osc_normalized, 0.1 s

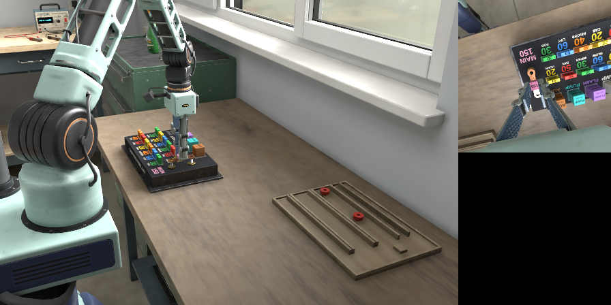R 381 383 93, 0 2 -100, 1 100 2, 19. Base. Camera -15 -785 645, 39 82 -41, 91 -42 0

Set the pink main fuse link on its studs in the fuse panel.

[0.000, 0.000, -0.008, -0.014, 0.000, 0.000, 0.78, 0.000, 0.000, 0.000]
